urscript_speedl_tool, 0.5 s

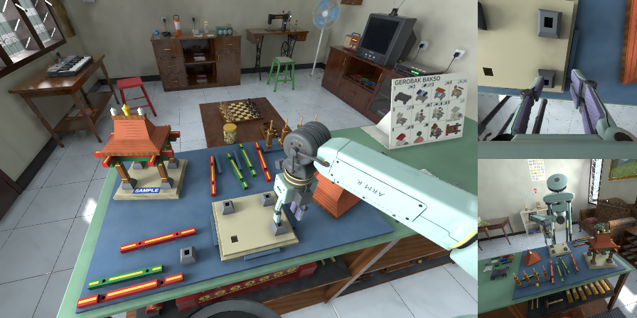R 134 479 314, 0 100 0, 94 0 33, 48. Base. Camera 567, 0 66 75, 100 0 0

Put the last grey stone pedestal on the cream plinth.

speedl(in_tool([0.000, 0.000, 0.000, 0.00, 0.00, 0.00]), a=5)
rq_move(153)
set_base([0.012, -0.166, 0.231])
